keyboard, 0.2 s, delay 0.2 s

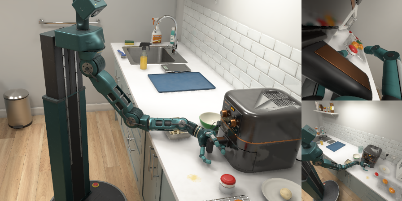R 342 796 1133, 32 1 -95, -93 -20 -32, 66, tips 0 -21 152, 37 21 150, -52 30 149. Base. Camera 878, 2 44 90, 100 -5 0

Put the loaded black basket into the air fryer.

> a3 f1 w14 i1 z4 index 1 0 1
